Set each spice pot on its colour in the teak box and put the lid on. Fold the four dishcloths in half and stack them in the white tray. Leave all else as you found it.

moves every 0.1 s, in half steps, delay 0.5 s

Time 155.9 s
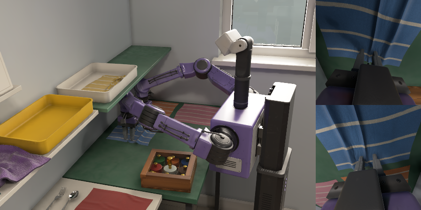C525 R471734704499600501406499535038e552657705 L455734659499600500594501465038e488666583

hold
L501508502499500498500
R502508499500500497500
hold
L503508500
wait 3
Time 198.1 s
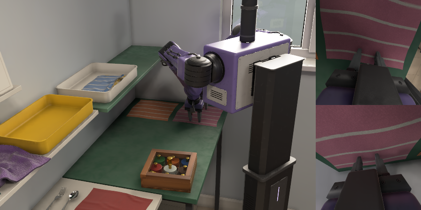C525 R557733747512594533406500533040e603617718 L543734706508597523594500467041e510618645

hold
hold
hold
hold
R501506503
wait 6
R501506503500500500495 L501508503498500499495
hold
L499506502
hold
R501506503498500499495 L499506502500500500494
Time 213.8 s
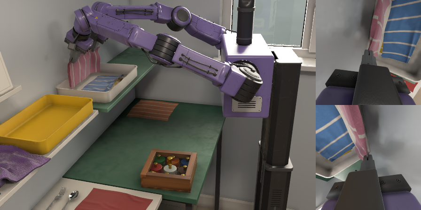C525 R423611648465581546417450525002e519582652 L410612607461584538583550475002e503586548

hold
hold
hold
hold
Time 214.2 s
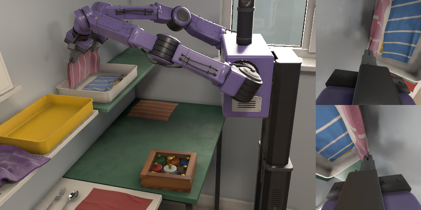C525 R423611648465581546417450525002e519581652 L410612607461584538583550475002e503586548

hold
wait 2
R500502500
R498508501 L498506501
R496516501 L496514501
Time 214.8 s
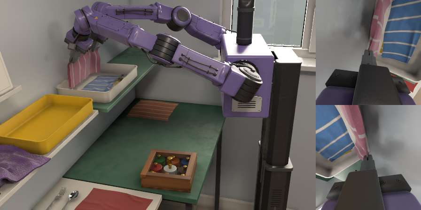C525 R423611648465581546417450525002e519582652 L410612607461584538583550475002e503586548

R498526501 L496524501
R500532500501502502500e500496517 L500532500
R511532496 L512530498
R525526493 L525526493498502501500
R535522490500500500500 L535520490e506484440
R541520489 L540520488
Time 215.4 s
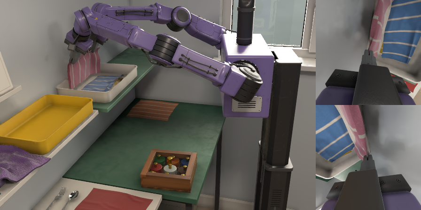C525 R422612648465581546417450525002e519582652 L410612607461584538583550475002e503586548

R538522488 L541520489
R536524489 L536524489
R533526490 L535526490
R533528490 L533528490
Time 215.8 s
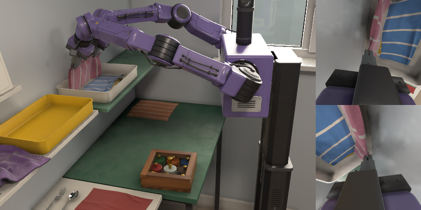C525 R424618648465581547418449526002e520579656 L411618607460584537583550474002e503585543

R533528490 L533528490
R535528490 L533528490
R535528490 L535526490
R533528490e510488511 L533528490
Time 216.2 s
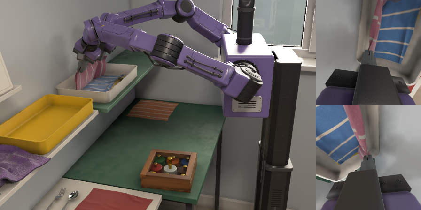C525 R430622646465581547418449525002e523574659 L418622605460584537582550474002e505583533

R533528490 L533528490
R533528490 L533528490
R533528490 L533528490
R533528490 L535526490
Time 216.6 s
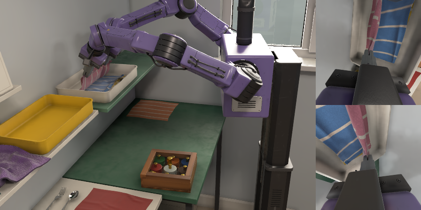C525 R436627644465581547418449526002e526570661 L423627603461584537582550474002e507581527

R535528490 L535528490
R533528490 L533528490
R531526491 L531526491
R527524492 L527524492
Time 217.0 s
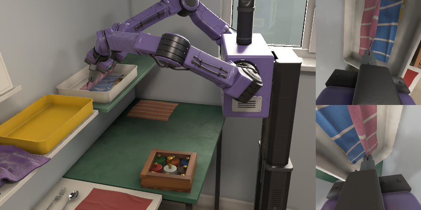C525 R441631643465581547418449526002e528568662 L428631602461584537583550474002e509580522

R521518494 L521518493
R515512495 L516512496
R509508497 L509508497
hold
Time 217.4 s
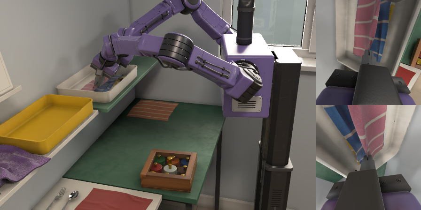C525 R446636641465581547418449526002e530566663 L434636600460584537583550474002e511578518

hold
hold
R500500500500500500520 L500500500500500500520
hold
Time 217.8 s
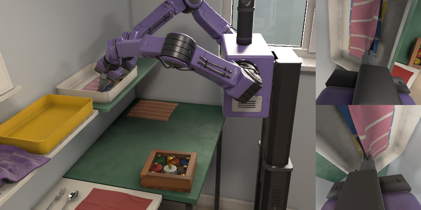C525 R450639639465581547418450526002e531564662 L438639599461584537583550474002e513578515

hold
hold
L502498499
R504494501 L504494501e500504494
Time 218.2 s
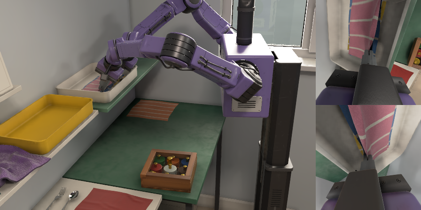C525 R451640639465581547417450526004e531564662 L438640598461584537583550474003e513578515

R508488499 L506488500
R512480498 L512482498
R515474495e511490507 L516474496
R519464493 L519466495
R523458494 L523458492
R527452492 L526450490
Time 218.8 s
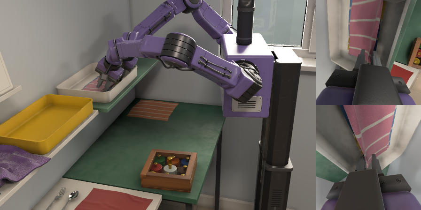C525 R451640639465581547417450526022e531564662 L438639598461584537583550474022e513578514

R529448492 L530446489
R530448489 L529446492
R527450492 L527452492
R521460494 L521462494
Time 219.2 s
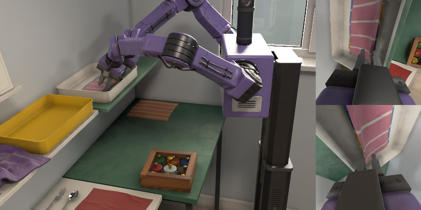C525 R453636639465581547417450526022e533562663 L441636598461584537583550474022e514577513

R516470496 L516472496
R509484497 L509482497
hold
hold
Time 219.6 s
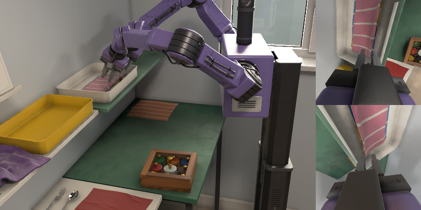C525 R458628637465581547418450526022e538558663 L445627596461584537583550474022e518573510

hold
hold
R511500500499500498503e501500508 L511500500499500498503
R525502499499500496506 L525502499499500496506
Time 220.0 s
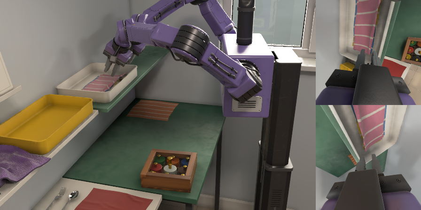C525 R461622636465581547418450526022e542556663 L448622595461584537583550474022e521571509

R544504499497500492500 L544504499497500492500
R561506497497500491505 L559506498498500490505
R578508497495500487500 L578510497497500486500e521494482
R592514501494500483505 L591516499496498484505e523492481
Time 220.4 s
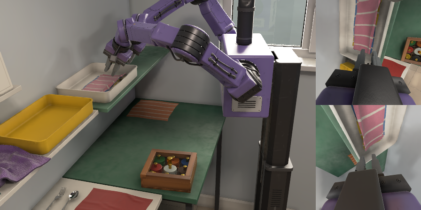C525 R461622636465581547417450526022e542556663 L448621595461584537583550474022e521571508

R599524509493498481500 L602526506495498481500e521488488
R602536518494496479500e527494558 L605536515494496479500e519482500
R594548532494494479500e516504569 L602550529494494479500e510480516
R581560543494492479500 L595560540493492479500e501480532
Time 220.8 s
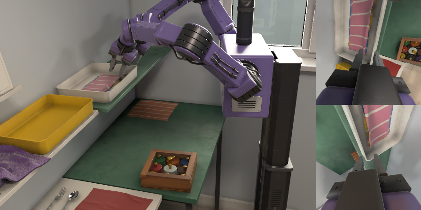C525 R468622636468583546415453526033e544554665 L456622595464586536585546474033e523570507

R565568555495490481500 L580568550495490481500
R552574560495490481503 L568572554496490482500
R542570557496490484500 L558570554496490484500
R534564552497490486500 L549564548497490486500
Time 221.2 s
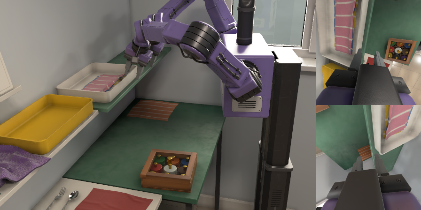C525 R485627637476588542411463526038e551551671 L473626596473590534590536474038e527568505

R528552543498490488500 L540554541498492488500
R524544536498492490500 L533546533498494490500
R518534527499494492500 L526534525499496492500
R514526521e496514523 L519524518501496496500
